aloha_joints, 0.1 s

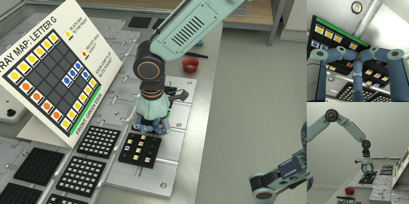R joints 5 38 92 1 42 -80, 528 -45 6, 0 0 -100, 27 96 0, 9, tips 0 -13 133, 11 6 133, -11 6 133. Torso joints 278. Base. Camera 508 445 606, 3 -71 -70, -100 1 -5
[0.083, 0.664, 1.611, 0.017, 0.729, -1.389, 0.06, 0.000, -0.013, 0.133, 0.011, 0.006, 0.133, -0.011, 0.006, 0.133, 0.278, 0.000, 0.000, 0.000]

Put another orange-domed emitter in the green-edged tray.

[0.083, 0.664, 1.611, 0.017, 0.729, -1.389, 0.08, 0.000, -0.015, 0.133, 0.013, 0.007, 0.133, -0.013, 0.007, 0.133, 0.278, 0.000, 0.000, 0.000]
